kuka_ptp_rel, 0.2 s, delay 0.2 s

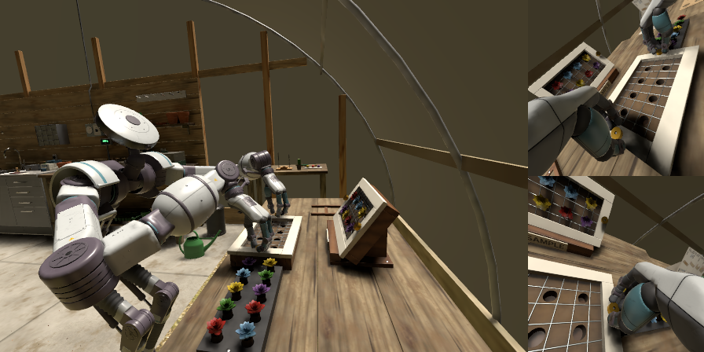R joints 108 46 -63 117 46 -108 84, 749 -194 83, 0 0 -100, 88 -48 0, 16, tips 22 39 153, 35 78 155, 9 74 153. L joints 110 50 -64 111 73 -72 20, 754 130 86, 0 0 -100, -79 61 0, 29, tips 21 -33 153, 34 -83 155, 9 -83 154. Torso joints 292. Base. Camera 951 -925 445, -22 96 -18, 98 21 -6

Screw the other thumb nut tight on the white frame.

R: PTP_REL {A1 -0.02, A2 0.07, A3 0.03, A4 0.02, A5 0.02, A6 0.05, A7 -0.01}
R: GRIP(2.1)
R: SET_thumb({thumb_x 0.0, thumb_y -2.3, thumb_z -0.1})
R: SET_middle({middle_x 0.0, middle_y 2.7, middle_z 0.8})
L: PTP_REL {A1 -0.06, A2 -0.05, A3 -0.04, A4 0.04, A5 -0.13, A6 0.01, A7 0.08}
L: GRIP(20.7)
L: SET_thumb({thumb_x -0.2, thumb_y -5.7, thumb_z 0.4})
L: SET_index({index_x 0.0, index_y 4.7, index_z 0.2})
L: SET_middle({middle_x -0.2, middle_y 3.7, middle_z 0.1})
